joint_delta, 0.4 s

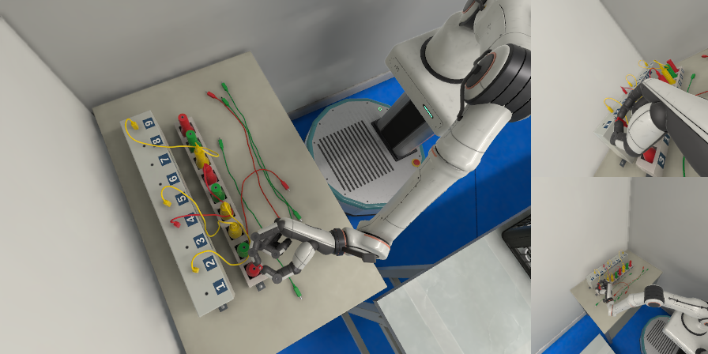R joints -36 65 84 89 -86 75, 815 276 163, 96 23 -17, 25 -96 14, 0, tips 25 53 154, 26 80 156, 9 64 89, -14 61 80, -31 59 72. Torso joints 580. Base. Camera 849 273 891, -20 -25 -95, -89 45 7

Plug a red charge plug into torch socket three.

R498522457527535538500t503521488i505479487m500500500r499500500l501500500
